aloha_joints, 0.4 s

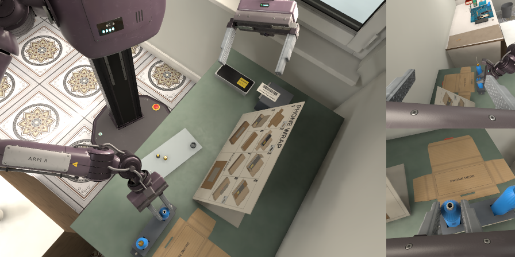R joints 54 49 -93 104 -8 -46 -90, 557 -120 121, 71 16 -68, 21 -98 0, 31. L joints 45 74 -2 136 -64 13 -99, 441 141 567, 58 -69 -42, -81 -43 -41, 110. Torso joints 802. Base. Camera 635 -167 974, -29 30 -91, 53 84 10
[0.793, 1.287, -0.027, 2.377, -1.112, 0.228, -1.732, 1.00, 0.944, 0.847, -1.619, 1.811, -0.132, -0.798, -1.577, 0.29, 0.802, 0.000, 0.000, 0.000]

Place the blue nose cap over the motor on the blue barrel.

[0.793, 1.287, -0.027, 2.377, -1.112, 0.228, -1.731, 1.00, 0.943, 0.847, -1.618, 1.810, -0.134, -0.797, -1.576, 0.39, 0.802, 0.000, 0.000, 0.000]
